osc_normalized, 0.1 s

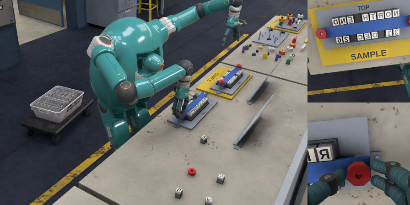R 410 -57 66, 0 0 -100, 16 -99 0, 32, tips 0 -25 145, 12 23 146, -12 23 147. L 276 517 248, 1 0 -100, 3 -100 0, 126, tips 0 75 145, 12 -74 147, -12 -74 147. Base. Camera 1284 -1199 954, -58 63 -51, 72 70 4

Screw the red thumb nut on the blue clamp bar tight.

[0.000, 0.000, 0.000, 0.000, 0.000, 0.308, 0.49, 0.000, 0.000, 0.000, 0.000, 0.000, 0.000, 0.000, 0.000, 0.000, 0.000, 0.000, 0.000, 0.000, 0.000, 0.000, -1.00, 0.000, 0.000, 0.000, 0.000, 0.000, 0.000, 0.000, 0.000, 0.000, 0.000, 0.000, 0.000]
